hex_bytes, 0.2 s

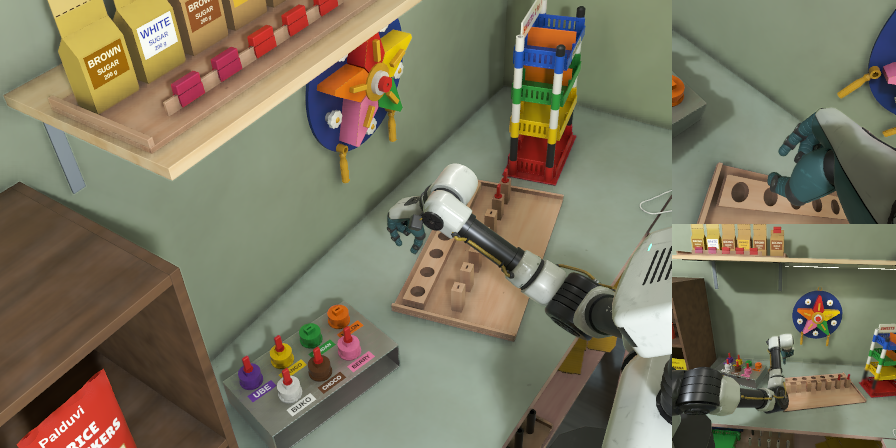R 37 1083 1192, -3 100 3, -77 -4 64, 12, tips 15 27 124, 15 66 125, 6 43 74, -10 40 66, -21 39 59. Base. Camera 1250, -7 65 76, 99 10 0

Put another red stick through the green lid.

5A477381B806803794DF4800800800800800800800800800800800800800800800800800800
